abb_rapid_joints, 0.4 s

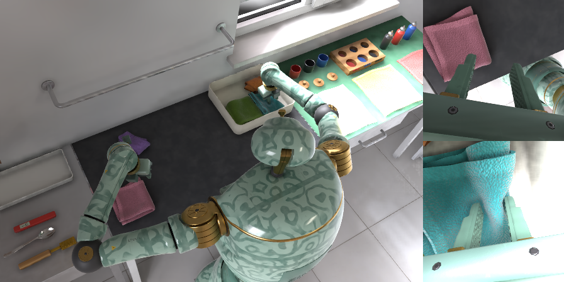R joints 62 41 -49 72 86 -122 62, 574 -410 35, 2 -28 -96, -2 -96 28, 29. L joints 68 81 -47 130 130 -103 48, 390 302 207, 14 -27 -95, -54 -83 15, 45. Torso joints 285. Base. Camera -288 493 1451, 46 -32 -83, -49 -87 6
T_ROB_R: MoveAbsJ [62.4,40.8,-48.9,72.4,86.3,-122.4,61.7], vmax, fine, tool0;
T_ROB_R: g_MoveTo 29.4;
T_ROB_L: MoveAbsJ [67.9,80.6,-46.8,129.9,130.5,-103.2,48.4], vmax, fine, tool0;
T_ROB_L: g_MoveTo 45.0;
Set_torso [284.8];
Set_base [0.0,0.0,0.0];

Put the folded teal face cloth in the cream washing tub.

T_ROB_R: MoveAbsJ [62.5,41.0,-48.8,71.7,86.0,-122.1,60.7], vmax, fine, tool0;
T_ROB_R: g_MoveTo 29.6;
T_ROB_L: MoveAbsJ [68.0,80.5,-46.8,129.9,130.5,-103.2,48.5], vmax, fine, tool0;
Set_base [0.0,-0.2,0.0];
